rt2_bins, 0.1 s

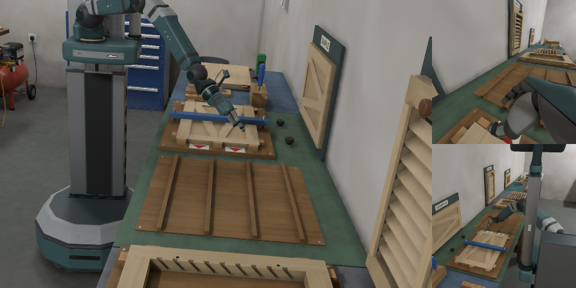R 572 605 92, -6 66 -75, 99 11 1, 29, tips 15 16 124, 15 78 126, 6 44 74. Base. Camera 2132 391 643, -92 8 -37, 5 100 8

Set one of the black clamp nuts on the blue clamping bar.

0 128 128 128 128 128 128 177 128 128 128 128 128 128 128 128 128 152 128 137
